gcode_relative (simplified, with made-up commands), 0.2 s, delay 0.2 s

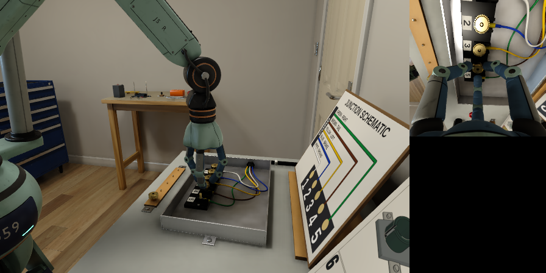R 463 201 46, 0 0 -100, 90 -43 0, 24, tips 0 -20 147, 17 10 146, -17 10 146. Base. Camera 622 -348 343, -26 91 -31, 96 26 -3

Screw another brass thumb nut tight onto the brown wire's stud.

G91 G1 X0.0 Y0.0 Z0.0 A0.0 B-0.1 C24.2 S23.7
